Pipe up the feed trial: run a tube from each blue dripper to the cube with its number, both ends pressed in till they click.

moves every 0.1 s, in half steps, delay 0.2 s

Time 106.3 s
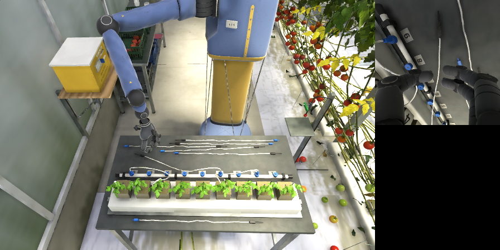C550 R435790452507598482542514590017t500480659i515519660m485519660e390649555

R441538509520490509500
R464548506510494506500
R484548505e509552484
R494538504502500502500e506550492
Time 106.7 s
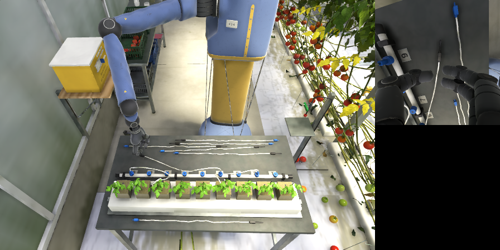C550 R420798454501600499531501595017t500480659i515519660m485519660e396648544

R500520502
hold
R504496500
hold
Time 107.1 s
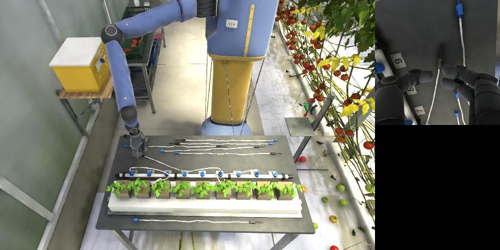C550 R418805455501600500531499595017t500480659i515519660m485519660e397655542

hold
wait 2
R506520504
R510540506
R508542506
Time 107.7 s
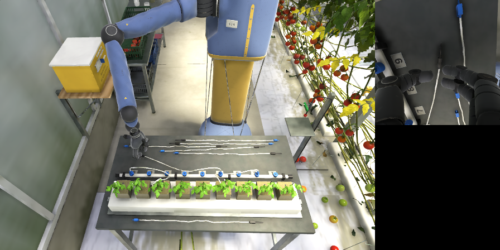C550 R419805454500600500531500595017t500480659i515519660m485519660e397655542

R506534504
R506528506
R504522502
R502516502
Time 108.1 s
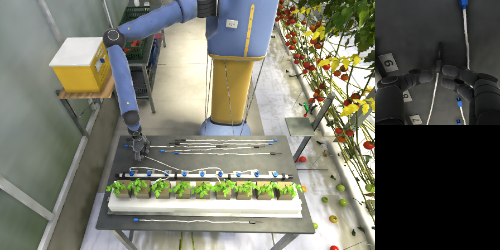C550 R420814455500600501531499595017t500480659i515519660m485519660e399661540

R502512502
R504504502
R504500502
Rt500505500i500495500m500495500
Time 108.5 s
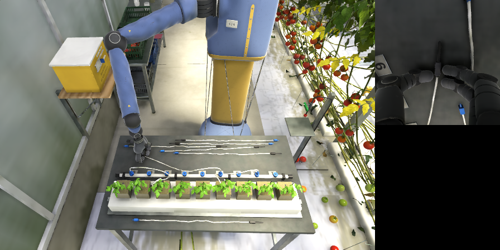C550 R420819456500600500531500595017t500480658i515519660m485519660e400663539

hold
hold
Rt500498501i500499501m500496501
Ri500501501m500496501
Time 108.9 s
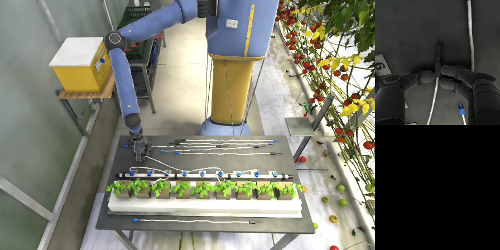C550 R420819456500600500531500595009t500484658i515515660m485515660e400664539

Rm500495500
Rm500495500
Rm500495500
Rm500495500
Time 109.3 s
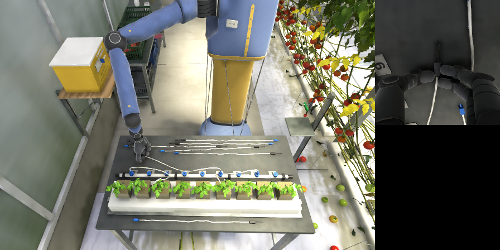C550 R420819456500600500531500595008t500482658i515515660m485511660e400664539

Rm500495500
Rm500495500
Rt500502500i500499500m500499500
Rt500504499i500497499m500499499
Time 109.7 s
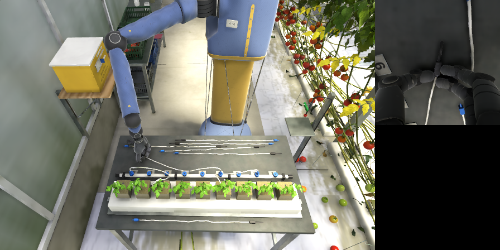C550 R420819456500600500531500595007t500482658i515515660m485507660e400664539

Rt500507497i500495498m500497497
Rt500507497
Ri500495498m500496498
hold
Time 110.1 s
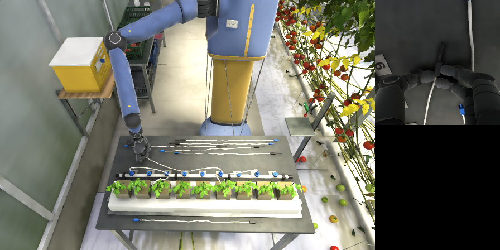C550 R420819456500600500531500595004t500483658i515515659m485506659e400664539

hold
R504486500
R504470500
R508454500t500504499i500496499m500497499
R514446501498502500500t500502499i500497499m500498499e494474506
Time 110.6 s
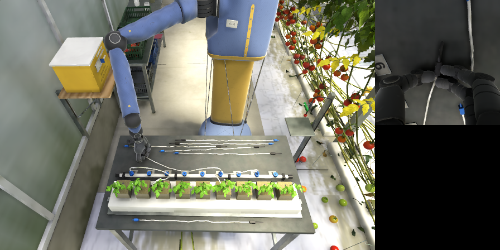C550 R420818456500600500531500595004t500484658i515515660m485506660e400663539

R524436499494508502500
R534428496488514503500
R544430494482520501500t500503499
R550436492480524501500
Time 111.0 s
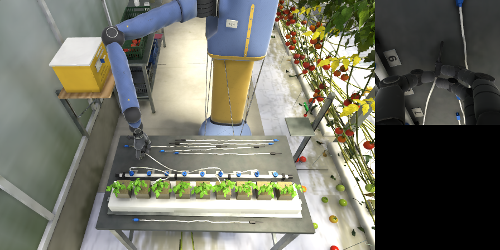C550 R423807455500600498534502594005t500484658i515515660m485507660e397657543

R553442491478526501500t500504498i500496498m500497498
R557448487476526499500t500503499i500496499m500497499
R559452485474524497500m500497498e489494523
R559454483476524497500m500497499
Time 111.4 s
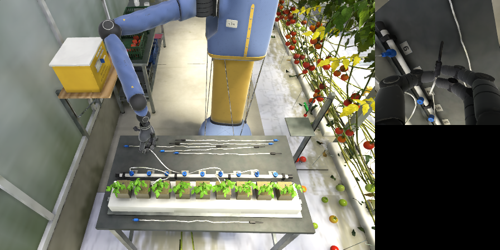C550 R433793453497598483549517585005t500484658i515515660m485507660e392653551

R559456481476524495500
R561460479474524495500
R559460475474524493500i500496498m500497498
R557462473474524491500t500504498m500496498
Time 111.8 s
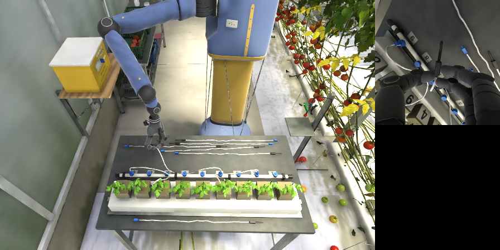C550 R446783448494594465565530570005t500483658i515515661m485507661e390652555

R556460467474522491500m500497498e504508490
R552462463474522491500m500496498e507508484
R550462458472522491500t500503499m500497498e507514484
R546464454473520489500t500504498e509518486
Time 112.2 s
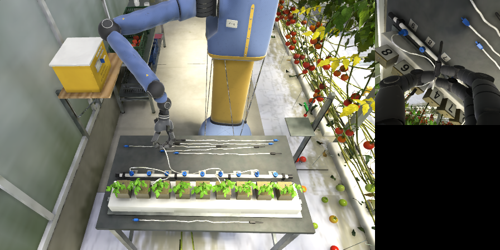C550 R458775441491586449578537550005t500483658i515515661m485506661e391654553

R542466452473518487500t500505498m500496498e509518486
R539466450473518487500i500495498e511518485
R537466446473518487500t500506497i500494497m500495497
R535468442473518487500t500506497
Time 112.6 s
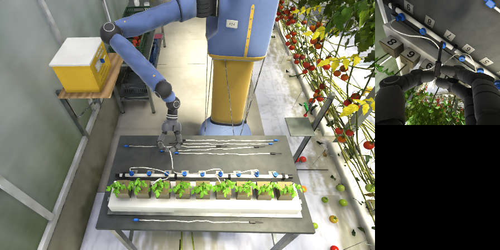C550 R468767430489575435588537528004t500484658i515515661m485506661e394656548

R531474441473516485500m500494497
R527474439471516485500t500506497
R523478437471514485500e517528479
R523484435471512483500e521526473
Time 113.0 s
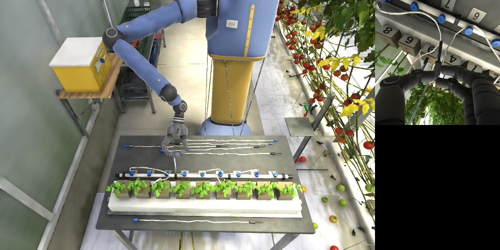C550 R475761417487563423595531509004t500484658i515515661m485506661e397662543

R520488429469512482500e524528469
R520494429471510483500e532530460
R513504435477508487500
R509508442484504491500
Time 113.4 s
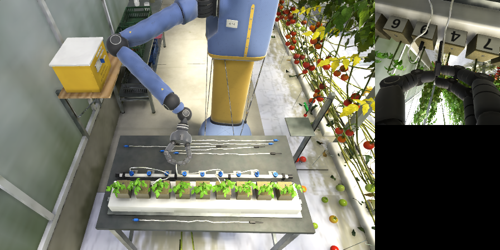C550 R480757401485547413598518492003t500484658i515515661m485506661e402668536

R506516456490500496500
R504520468
R503520482498500500500
R502518492t500505498i500495498m500496497
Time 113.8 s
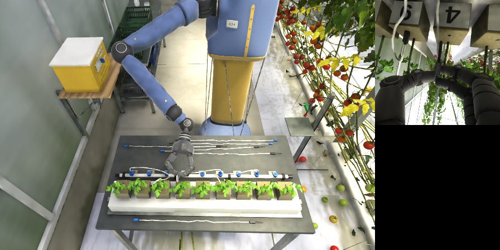C550 R482759388484538409599508487003t500484658i515515661m485506661e409673528

R504510498t500503499i500496498m500498498
hold
Rm500497498e504498494
hold
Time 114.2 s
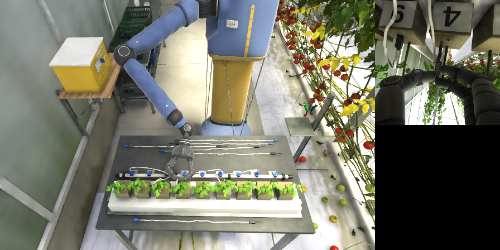C550 R482763385484538409599508486004t500484658i515515661m485506661e411676526

hold
hold
R502498502
hold
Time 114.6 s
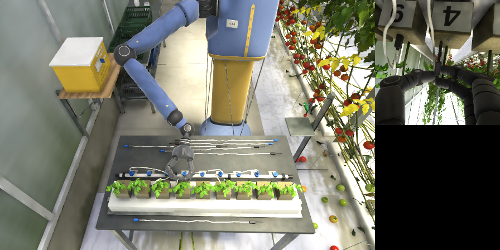C550 R482763385484538409599508486004t500484658i515515661m485506661e412675525

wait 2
R514498497486500501500
R524498495474502501500
R520500499476502501500t500504498
R510502504482500503500t500505498i500495498m500496498
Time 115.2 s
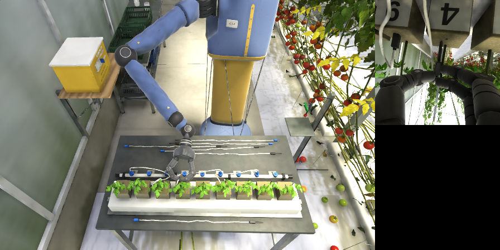C550 R484764384484532406599507486004t500484658i515515661m485506661e413676524

R504504508488500503500
R502504508490500502500t500506497i500494497m500495497
R504504506490500500500t500504499i500496498m500496498
R506504508490502500500t500503499m500497498e514528495
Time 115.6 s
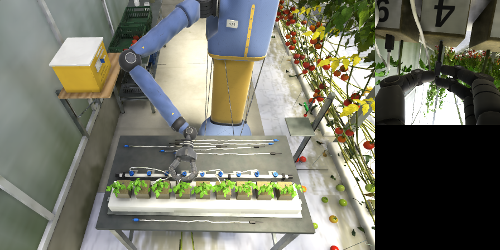C550 R485765385484521404599507485004t500484658i515515661m485506661e418679519

R506504508490502500500e512538501
R504506508490500498500t500504498i500495498m500496498e510540504
R502500506492500498500m500495497e506526504
Rt500505497i500495497
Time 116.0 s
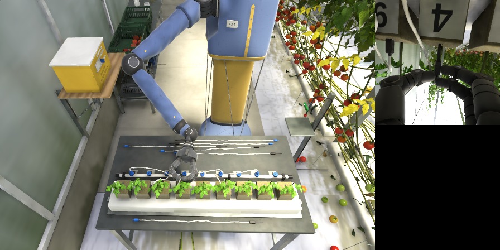C550 R486766386483514402599504484004t500484659i515515661m485507661e421684518

hold
Rt500503499i500496498m500497498
hold
R502498502498500502500t500505498i500495497m500495497
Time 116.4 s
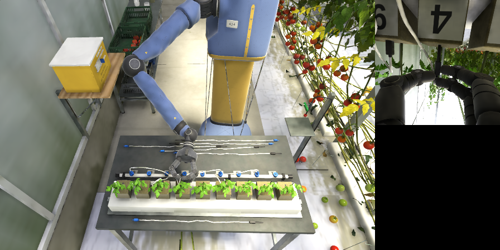C550 R486766387483512402599503484003t500484658i515514661m485506661e422687518

R504500506492500502500t500509495i500491495m500492495e512526499
R505504510486500501500t500513493i500489494m500489494e518546503
R504514510486500503500t500515491i500487493m500487492e522558505
R504522508488500503500t500517490i500485492m500486491e522552503
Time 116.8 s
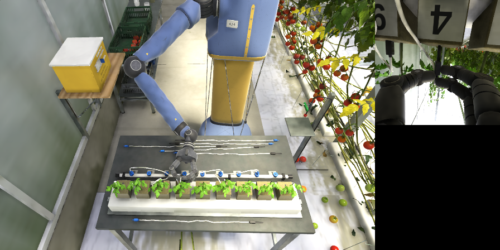C550 R486767387483508402599503484003t500485658i515514660m485506660e423689518

R502528508t500519488i500482490m500484490
R502536506t500521486i500480488m500483488
R504538502t500523484i500478487m500482487
R504546504t500524483i500477486m500481486
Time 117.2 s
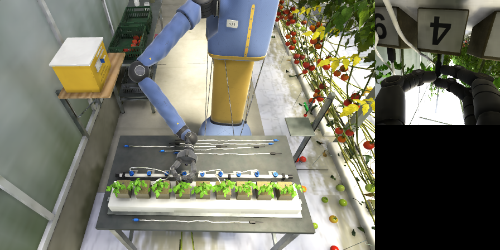C550 R486770388483501401599503483000t500486657i515515660m485503659e426698519

R504542504
R506532504
R506526504
R506520504e508508496
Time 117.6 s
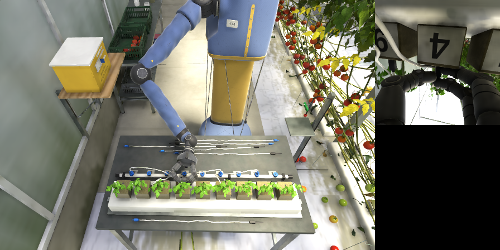C550 R485775388483501401599502483000t500487657i515514660m485502659e429702519

R506504504e502498496
R506494504e498494498
R506494504e500498500
R506494504
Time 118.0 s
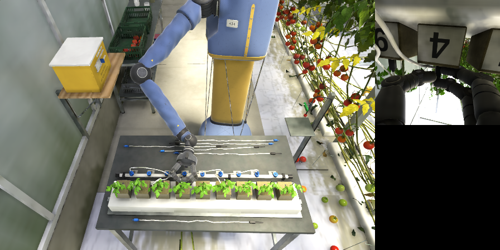C550 R485775388483502401599503483000t500487657i515515660m485502659e428701519

hold
hold
Rt500522485i500478487m500484488
Rt500513492i500487492m500495494
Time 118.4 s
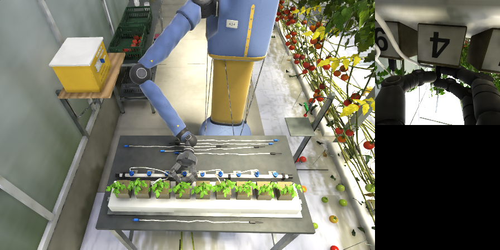C550 R485775388483502401599503483000t500487657i515515660m485502659e428701519

Rt500498499i500500497m500511499
Rt500490502i500507500m500519501
Rt500489502i500507499m500519501
Rt500491502i500507501m500514502
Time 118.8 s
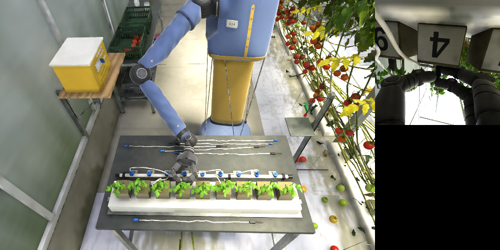C550 R485775388483501401599503483004t500485657i515516660m485508658e428701519

Rt500497500i500503500m500505500
hold
R502496502t500502500i500499500m500498500
R502494504
R504494508t500501500
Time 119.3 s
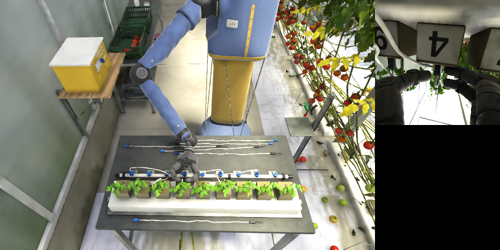C550 R486775388483502401599503483024t500476659i515522660m485523660e428701519

R505494516
R507492524
R507492530e487520523
R508492538502498500500e476522535
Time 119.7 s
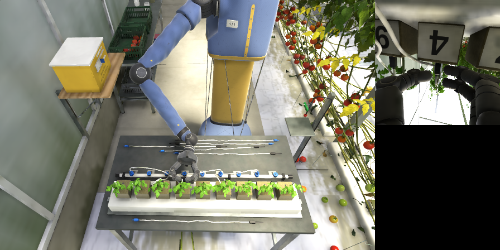C550 R486774390483502401599503483022t500477659i515521660m485522660e428700519

R506492548506492498500e462498538
R505490552512486499500e446464539
R502492548518480501500t500505497i500496498m500496498e434438543
R502494544524476501500t500501500i500499500m500499500e430424547
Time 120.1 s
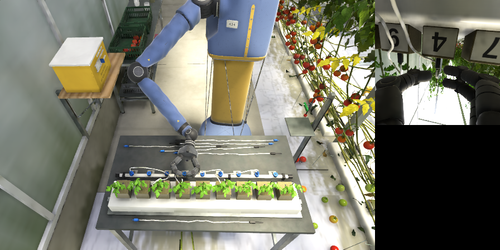C550 R487773398486505401599503486022t500477659i515521660m485521660e422702526

R500496542526474503500t500506497i500495498m500495498e432416549
R500498542528474505500t500499501i500500501m500500501e437422551
R498502542530476509500t500504498i500496498m500496498e441438561
R498502542529476513500t500498502i500501501m500501501e449450562
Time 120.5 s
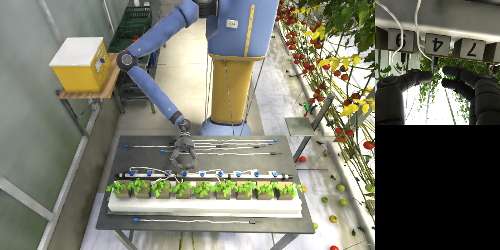C550 R488772408501520402600506502017t500480657i515519659m485519659e408687535

R498502540527476515500e460444546
R498502540527478517500e471438529
R498504538527480519500e479442519
R494506538525480519500e483444515
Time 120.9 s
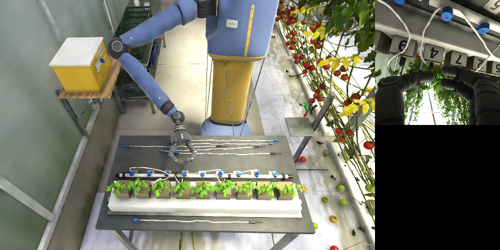C550 R487774417514540409597513521015t500481658i515518659m485518659e397675547

R496506536525480521500
R494506536523480523500
R496508536523482525500
R496508534523482525500e500478496
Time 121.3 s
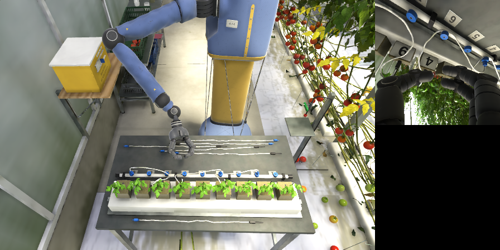C550 R486776426520557420590522538017t500480658i515519660m485519660e394664550

R498506532523482525500e500486496
R498508534521482525500e509478482
R498506532521480525500
R498508534523480525500
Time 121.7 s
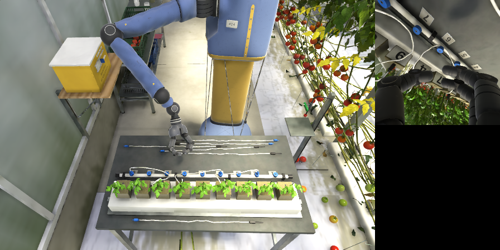C550 R485779434518572433578530554017t500480658i515519660m485519660e393659550

R498508532523480525500
R500510532521480523500
R498510532521480523500
R498510532523480521500
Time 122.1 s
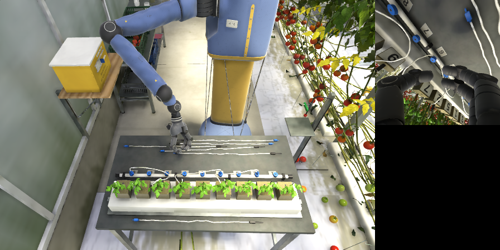C550 R484782442513584447563534570017t500480658i515519660m485519660e396652544

R499508530523478521500e522492461
R499510530523478519500e520504467
R499514530523478517500
R499516528523476515500
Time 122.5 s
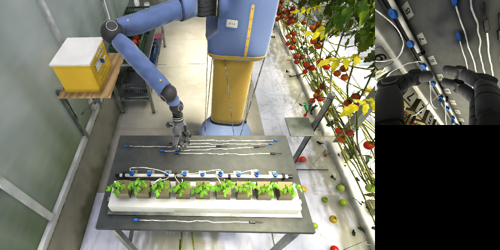C550 R483785449507592462545531584017t500480658i515519660m485519660e400648537

R499516526525476513500
R499520526525476511500
R499526522526474507500
R499534518524476505500
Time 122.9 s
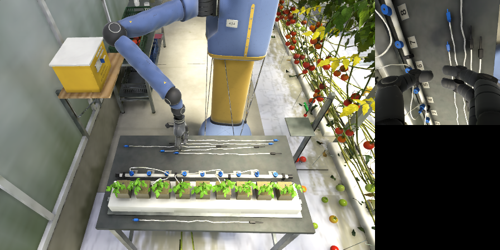C550 R482789456502598480525519595017t500480658i515519660m485519660e406646528

R499544516520480503500
R501550512514486501500e515558485
R502544504
R500532504
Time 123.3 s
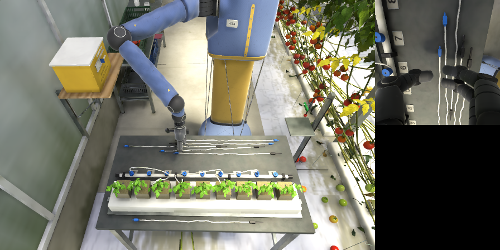C550 R481797460500600497507503600017t500480658i515519660m485519660e413649520

R502510500
hold
hold
hold
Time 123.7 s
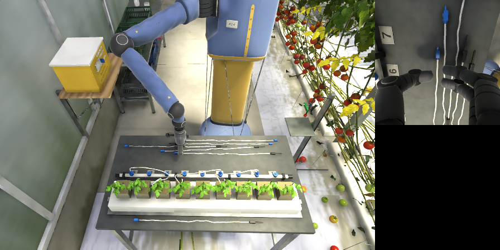C550 R481805461500600500504500600017t500480658i515519660m485519660e413656520

R502498502
hold
hold
R488514503500498500500
R476532503
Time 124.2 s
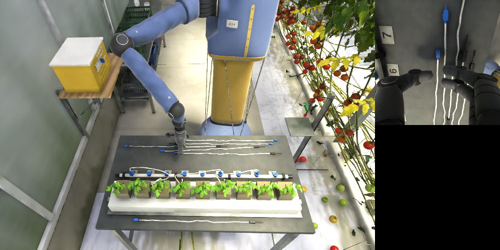C550 R481805461500600500504500600017t500480658i515519660m485519660e413656520

R478536503500496500500
R486528501
R492522502
R496520504
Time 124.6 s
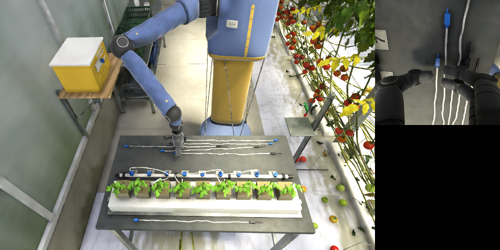C550 R477812461500600500502500600017t500480658i515519660m485519660e413659521

R498516502
R500512500
R500506492
R501502486
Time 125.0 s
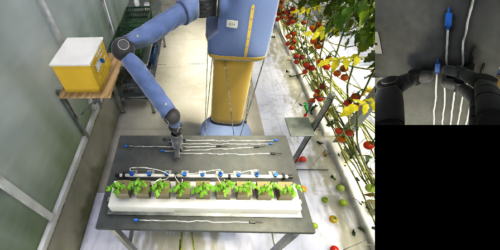C550 R475817461500600500502500600017t500480658i515519660m485519660e413663521

R503500486
R502502490e511500489
Re508500490
hold
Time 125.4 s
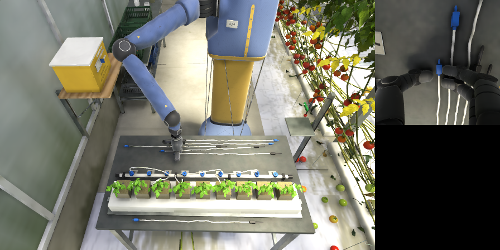C550 R475818458500600500502500600017t500480658i515519660m485519660e414664520

hold
hold
hold
R502502502
R502506502t500505500i500496500m500496500
